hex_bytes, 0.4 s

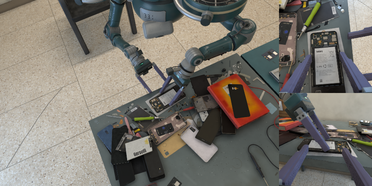R -22 876 549, 55 12 -83, -84 5 -55, 80. L 17 882 489, -50 82 -29, -50 0 87, 66. Camera 1665, -10 86 50, 99 12 0

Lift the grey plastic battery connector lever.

8008008008008008000007CB8018368008008002CD
